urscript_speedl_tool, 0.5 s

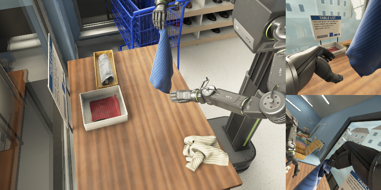R 76 625 1022, -3 74 -68, -18 -67 -72, 0, tips 12 30 106, 16 42 105, 2 40 106, -11 39 102, -23 40 91. L 155 900 825, -18 75 63, 98 15 10, 56, tips 13 -5 104, 18 -74 105, 3 -74 105, -11 -74 102, -23 -74 92. Base. Camera 1906, -2 74 68, 100 3 0

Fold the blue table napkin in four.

speedl(in_tool([-0.007, 0.007, 0.000, -0.02, -0.34, 0.38]), a=5) # right
rq_move(255) # right
set_thumb([0.000, 0.000, 0.000]) # right
set_index([0.000, 0.000, 0.000]) # right
set_middle([0.000, 0.000, 0.000]) # right
set_ring([0.000, 0.000, 0.000]) # right
set_little([0.000, 0.000, 0.000]) # right
speedl(in_tool([-0.027, -0.010, 0.037, -0.02, 0.12, 0.02]), a=5) # left
rq_move(77) # left
set_thumb([0.000, 0.000, 0.000]) # left
set_index([0.000, 0.000, 0.000]) # left
set_middle([0.000, 0.000, 0.000]) # left
set_ring([0.000, 0.000, 0.000]) # left
set_little([0.000, 0.000, 0.000]) # left
set_base([0.000, 0.000, 0.000])
